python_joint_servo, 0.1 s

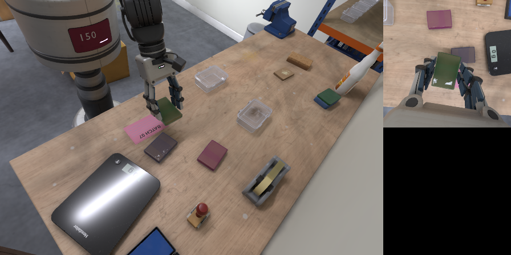R joints 0 46 113 31 0 -25, 557 -2 108, 36 0 -93, -11 -99 -4, 61. Torso joints 215. Camera 860 -288 572, -34 50 -80, 70 70 14
arm.servo_j([0.004, 0.803, 1.965, 0.549, 0.002, -0.431])
arm.gripper.move(0.061)
torso.move(0.215)

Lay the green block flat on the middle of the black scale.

arm.servo_j([0.119, 0.831, 1.886, 0.656, 0.059, -0.620])
arm.gripper.move(0.048)
